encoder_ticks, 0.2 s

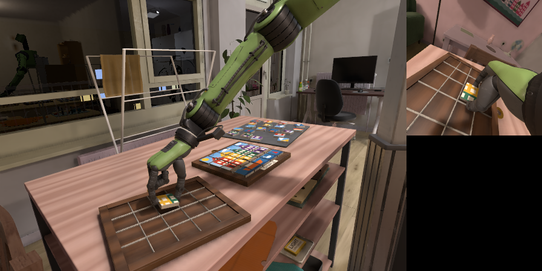R joints -28 53 43 11 85, 204 -691 42, 18 -4 -98, 69 -71 15, 26, tips 13 17 124, 15 71 125, 6 45 63, -10 43 55. Torso joints 932. Base. Camera 646 -475 335, -93 -24 -29, -24 97 -5
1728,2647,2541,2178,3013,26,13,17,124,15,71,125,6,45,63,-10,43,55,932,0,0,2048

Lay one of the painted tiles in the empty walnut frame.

1734,2643,2536,2177,3007,12,14,29,122,17,60,123,6,45,63,-10,43,55,932,0,0,2048
